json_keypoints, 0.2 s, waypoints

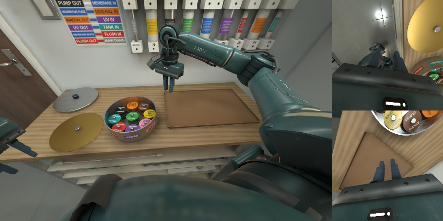R 492 -240 972, 0 1 -100, 88 48 1, 18. L 383 264 950, -1 0 -100, 71 -70 0, 36. Base. Head -26 44. Camera 103 -36 1258, 64 -31 -70, -44 -90 0
{"right": {"points": [491.9, -241.0, 1091.7, 475.7, -249.1, 971.5, 508.8, -231.2, 971.8]}, "left": {"points": [383.4, 264.9, 1069.6, 402.5, 244.9, 949.5, 363.0, 284.0, 949.6]}, "base": [0.0, 0.0, 0.000], "head": [-0.455, 0.772]}

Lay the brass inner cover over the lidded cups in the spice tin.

{"right": {"points": [492.1, -240.4, 1091.6, 475.8, -248.7, 971.5, 508.9, -230.8, 971.7]}, "left": {"points": [383.4, 265.4, 1069.3, 402.5, 245.3, 949.3, 363.0, 284.4, 949.3]}, "base": [6.1, 29.5, -0.081]}
